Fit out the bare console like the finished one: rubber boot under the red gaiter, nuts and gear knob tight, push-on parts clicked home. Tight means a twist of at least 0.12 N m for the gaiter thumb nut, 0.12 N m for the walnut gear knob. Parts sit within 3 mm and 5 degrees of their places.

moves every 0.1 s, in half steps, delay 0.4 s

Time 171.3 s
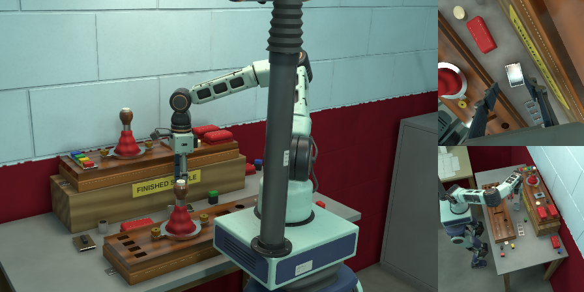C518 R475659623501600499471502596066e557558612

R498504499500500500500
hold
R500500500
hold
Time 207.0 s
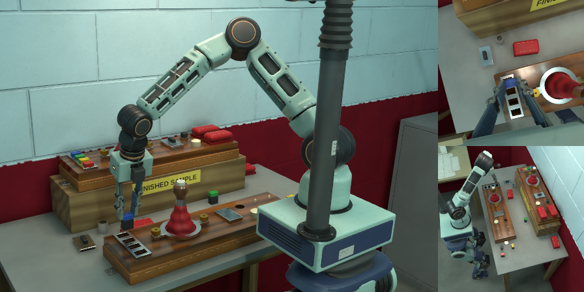C518 R442650563486597522581498558029e517535583

hold
hold
R496502500
R490506503499502502500
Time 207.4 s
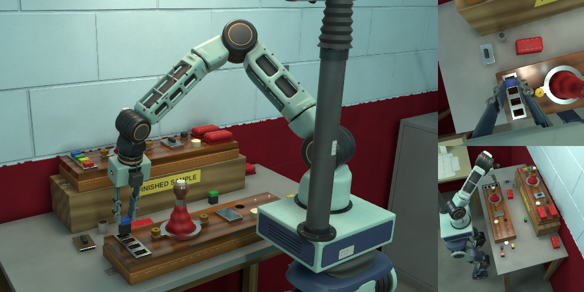C518 R441652562485596522581499559029e515537582

R493510502
R497510501
R500512500
R500512500
R500512500
R500510500
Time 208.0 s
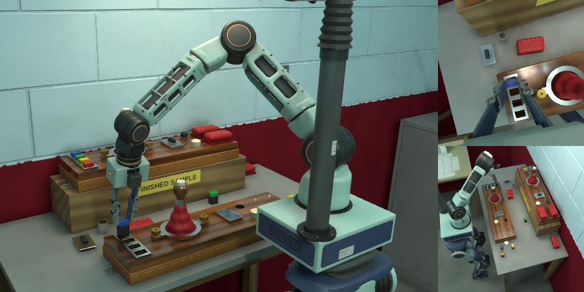C518 R440653562485596522582500558029e514538582

R500506500
hold
hold
R500514500
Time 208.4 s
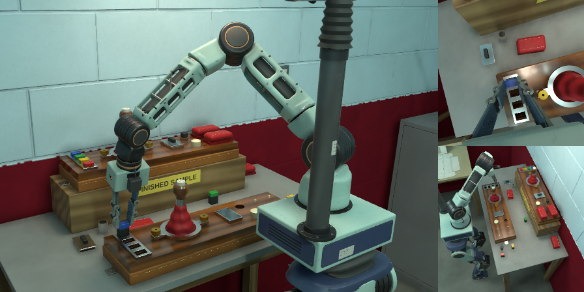C518 R440656562485596522581500558029e513539582

R500528500
R500532500
R500528500
R501522498e490516505
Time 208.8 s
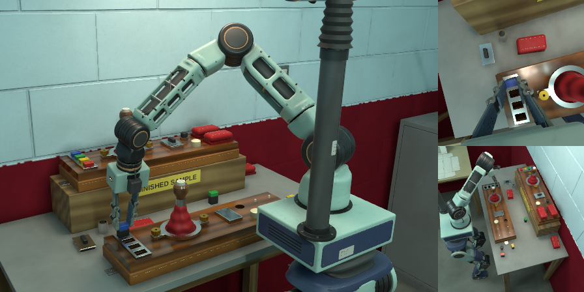C518 R440657562485596522581500558029e513539582

R500522500
R502524501
hold
hold
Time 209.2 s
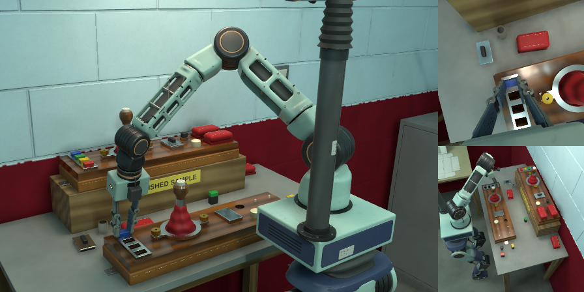C518 R440662562485596522581500558029e510541582

R500532500
R500540500
R502540501
hold
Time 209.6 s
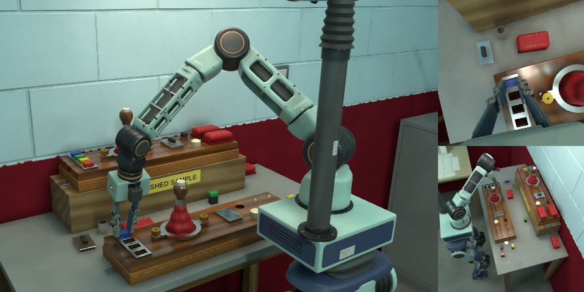C518 R440662562484596523581500558029e510542582

hold
R504526500496500494500
R504514500495500492510
R504512500495500492509
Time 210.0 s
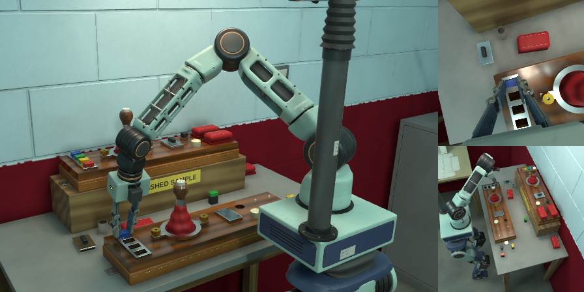C518 R440662562483596523581500558029e509542582

hold
R503508499
R503506499
R501494503
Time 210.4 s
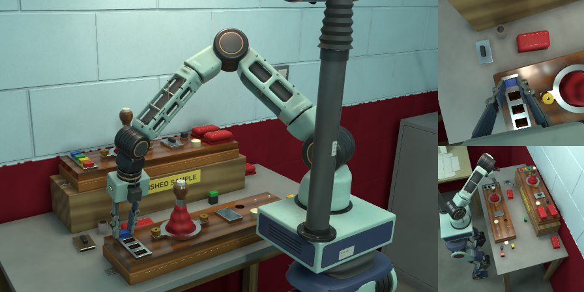C518 R440663562485596522581499558035e510542582

R497482509
R480482531498500499500
R463490554496500499506
R447502581495500496500e492542546
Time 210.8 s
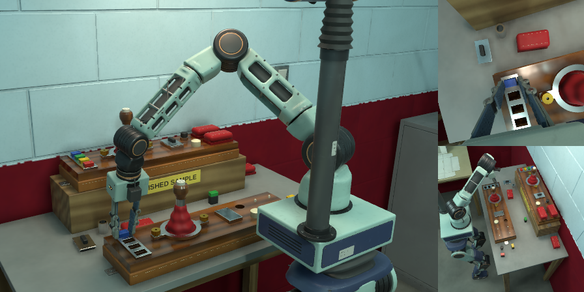C518 R440663562486597521581499558038e510543583

R437510596493500495507e485560552
R435520600493500495500e481568544
R440524593495500496500e477570532
R452532572496500499500
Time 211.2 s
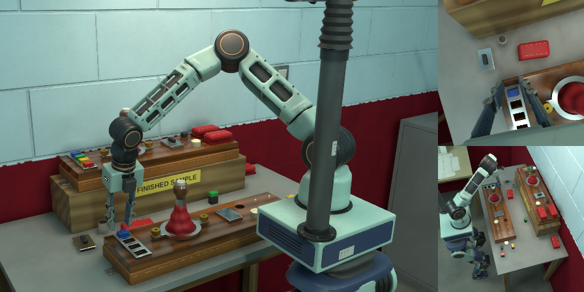C518 R435660570488597519581499558043e511544586

R466538551
R484532526500500500500
R495522509
R498512499
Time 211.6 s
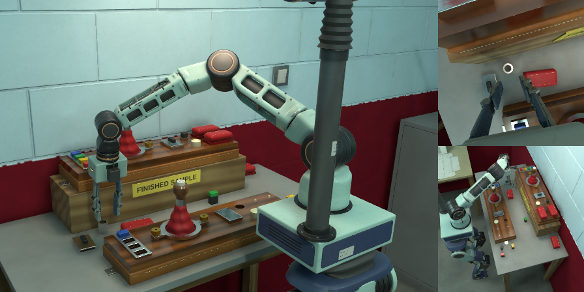C518 R422664591492599514581498558046e506558596

R499504497501500503500
hold
hold
R500500500
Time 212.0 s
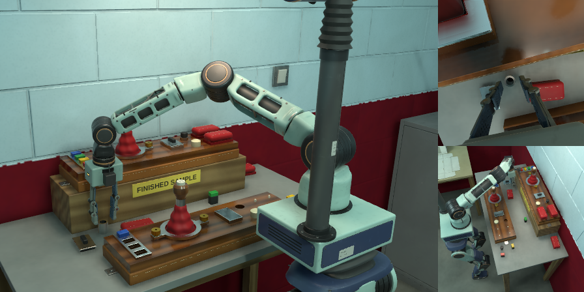C518 R418670596493599513581498558046e503566598

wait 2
R497508501502500501500
R495516502503500503474
hold
R500504500
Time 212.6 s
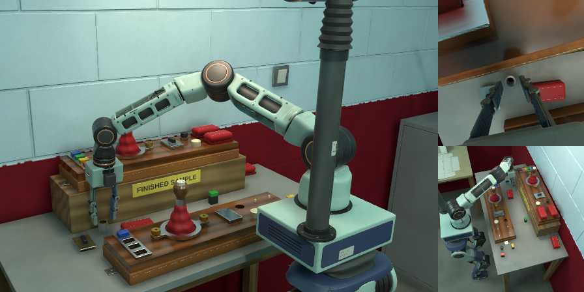C518 R418670596492599514581499558046e503566597

hold
hold
hold
hold
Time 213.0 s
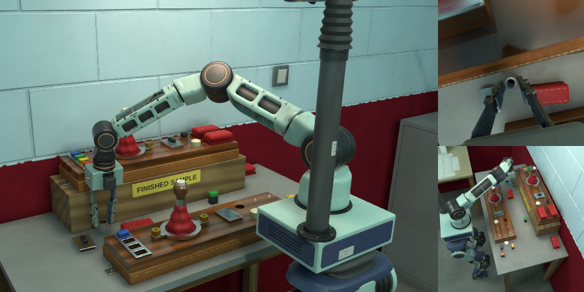C518 R418672596490598515581499558030e503567597

hold
R504482501
R511462504
R538446508
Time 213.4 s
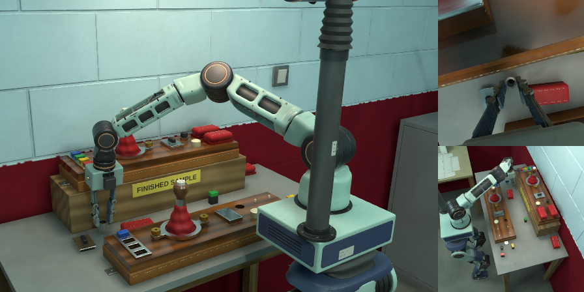C518 R418672596490598515581499558028e503567597

R566444512e559434526
R593450519e578426531
R609462523e586426527
R616472521e589428520
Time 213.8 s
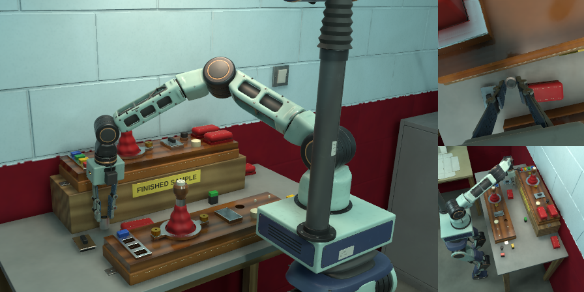C518 R420667597490598515581499558028e505563597

R619480523e589434512
R619484523501498498500e590440504
R619486525e591444497
R619488525499500497500
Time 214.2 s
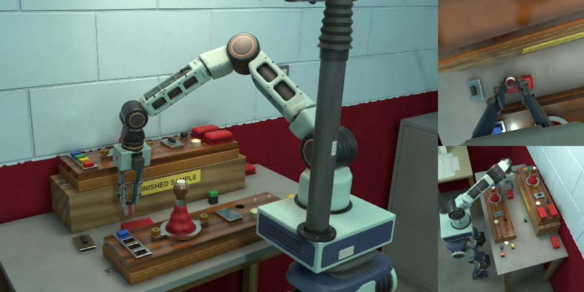C518 R440657601489598515581500558028e521547603

R621488525
R619488523
R619488523e588458469
R617490524e587464466
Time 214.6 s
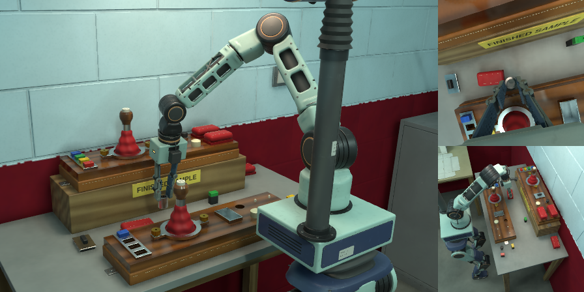C518 R467654606489598516581500559028e541533603

R619494525e582466458
R615498523e572472454
R607502522e563480457
R585512519500500500500e544490474
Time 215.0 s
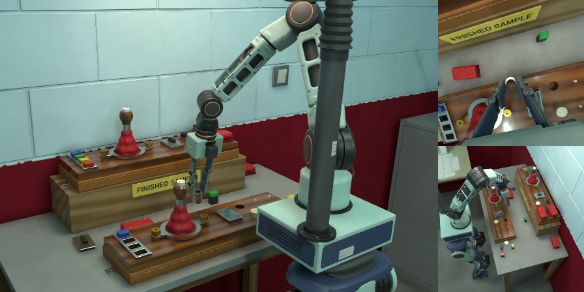C518 R493651611489598515581500559028e560522597

R561520514e524496492
R533522508e505502504
R514518503e494504511
R503510499e491502507
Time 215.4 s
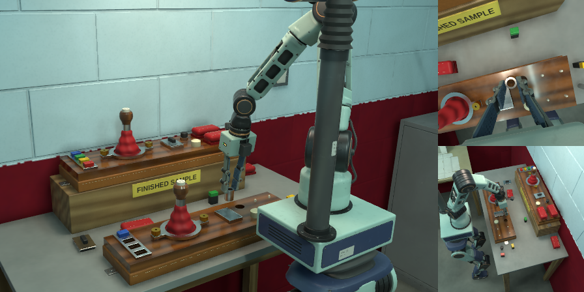C518 R517652615489598515581500559028e577516587

Re495502502
hold
hold
hold
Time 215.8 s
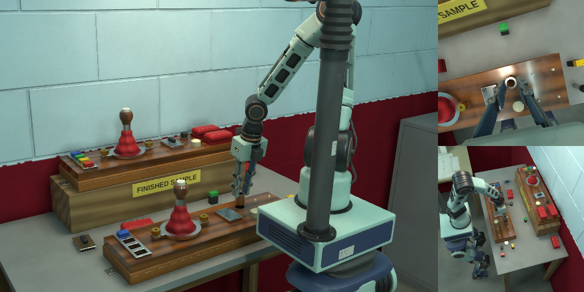C518 R524656617489598515581500559028e580516587

R499502502
R501506503499500497500
R501512503
R500516500
R501512498
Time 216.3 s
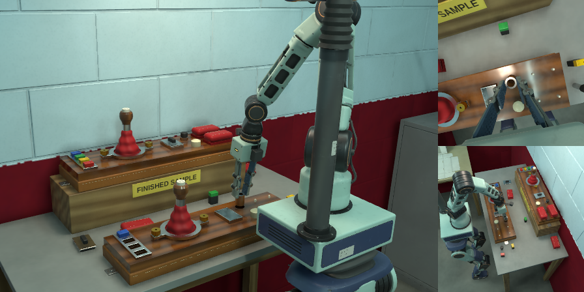C518 R524656616490598515581500559028e579516588

hold
hold
hold
R500512500
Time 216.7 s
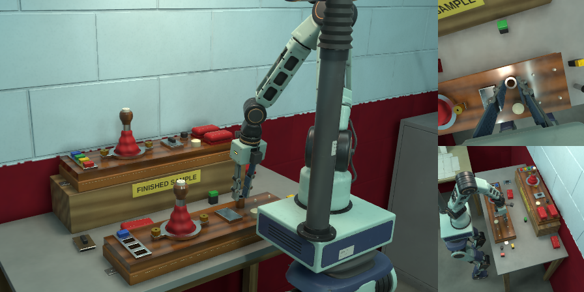C518 R524659617491599514581499559028e578517591

R500526500
R497530501
R499528502
R500522500
R500522500
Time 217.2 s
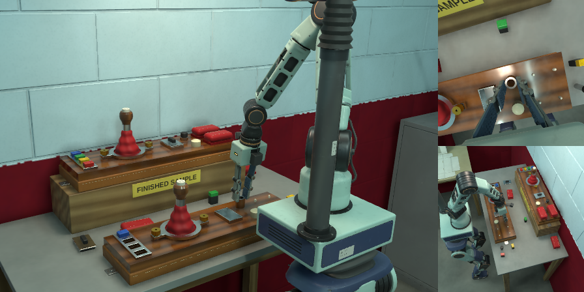C518 R524660617491599514581499559028e577518592

R500522500
hold
hold
R500506500
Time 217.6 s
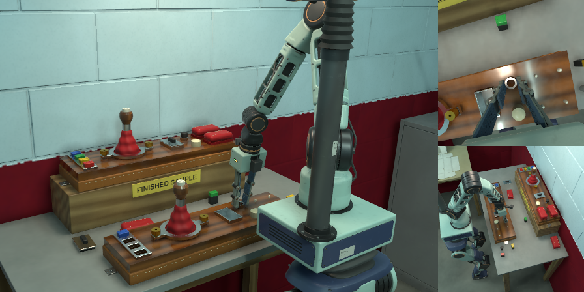C518 R524664617490598515581499559028e572519595

R500498500498500499510
R500496500498500499509
hold
hold
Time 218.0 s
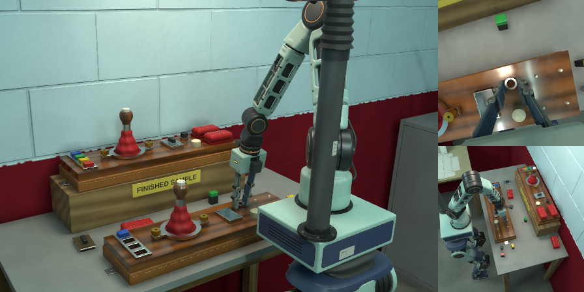C518 R524665617490598515581499559029e571520595

R502496501
R502482501
R508472501500498500500
R531474507498492499500
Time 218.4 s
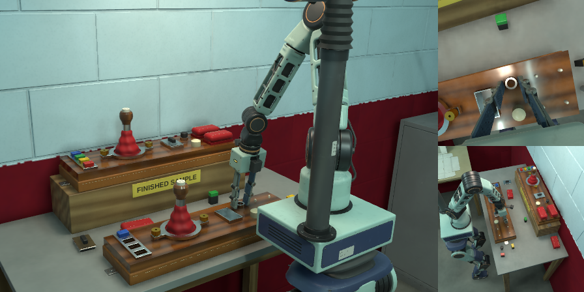C518 R524665617490599514581499559038e573520595

R558482517497482497500e571500486
R583492522495466496500e598512496
R601498527494456493504e615524500
R615500530495446492500e625536497
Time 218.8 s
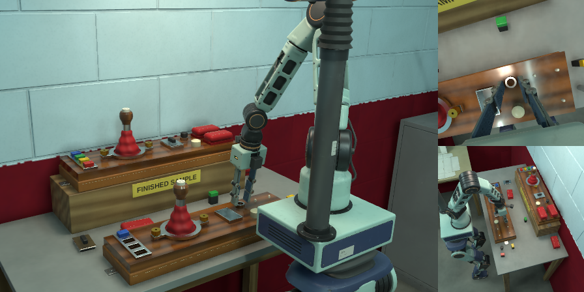C518 R525661617490599514581499559038e575518592

R622504532493436489500e623544490
R626506534496434488500e608546485
R622510532498440489500e587540479
R607512527498454489500e561532480
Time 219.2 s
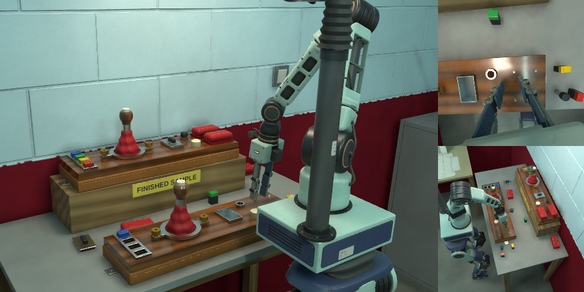C518 R542659621491599508565499576038e595520590

R585514523500468489500e539524487
R554516516500482494500
R528518506501492496500
R509514503
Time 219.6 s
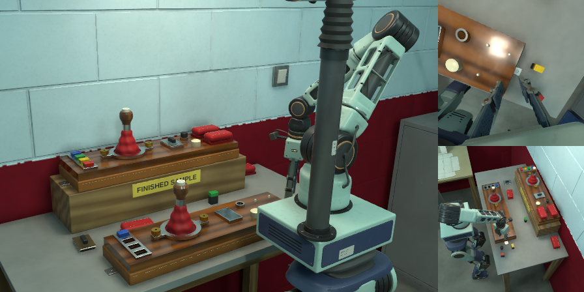C518 R568660627496600501524500597042e620530586

hold
hold
hold
hold
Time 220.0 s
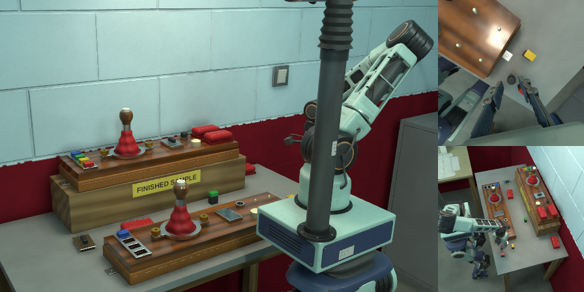C518 R581663631500600500508500600042e627535585

R500516500498500499500
R500532500
R500534500
R500524500
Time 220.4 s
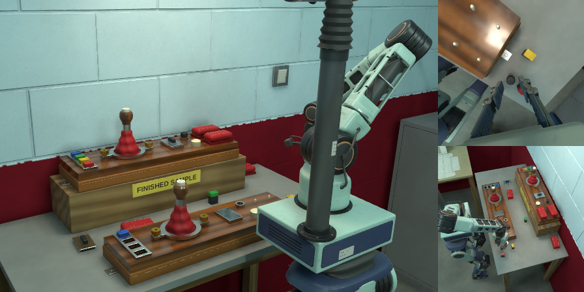C518 R581664631501600501508499600042e627534585

R500512500
hold
R500500500
R501500498500500500475
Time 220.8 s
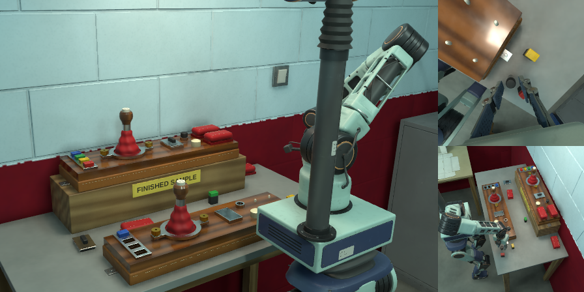C518 R581670631501600500508500600042e627537590

hold
R500500500
hold
hold
